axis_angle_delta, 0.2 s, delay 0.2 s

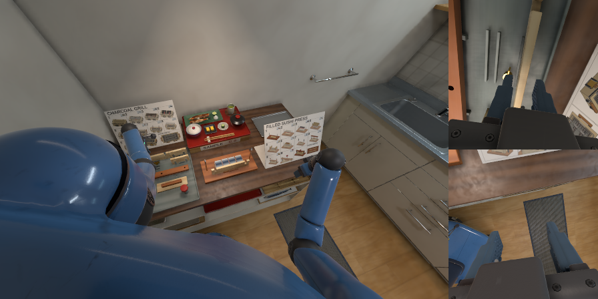R 550 -180 1070, 30 2 -95, 63 -76 18, 64. L 386 694 911, -1 0 -100, 75 66 -1, 30. Base. Head 24 54. Camera 97 30 1703, 54 24 -81, 41 -91 0

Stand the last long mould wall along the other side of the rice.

right position: 0.0 0.0 0.0; rotation: 0.00 -1.00 -0.01 0.1
left position: 0.0 0.1 -2.1; rotation: 0.28 -0.63 0.72 0.7
base: 0.0 0.0 0.0
